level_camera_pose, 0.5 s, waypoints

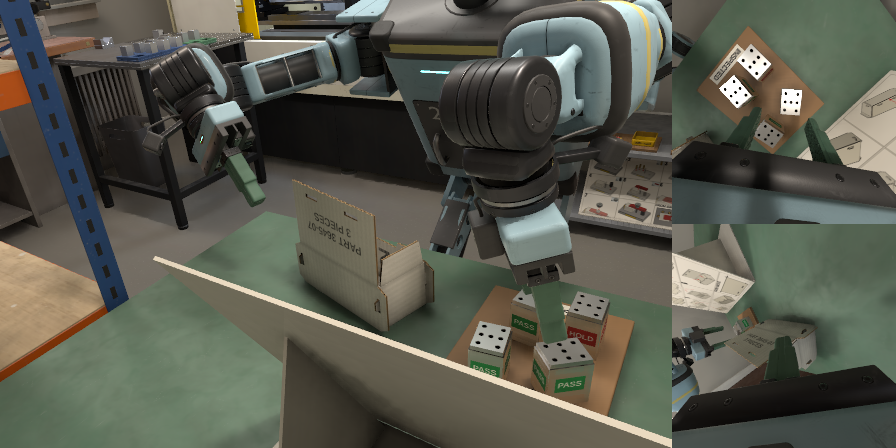R -143 303 679, 47 71 -53, -46 71 54, 0. L 168 325 418, 25 97 2, -6 4 -100, 62. Base. Camera 445, -4 47 88, 100 9 0
R464576420547571447454571554000 L542581355525597502494504400062 B500500500

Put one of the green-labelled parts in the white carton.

R464576420547570447454571553001 L544582351526596502507500400062 B501499500
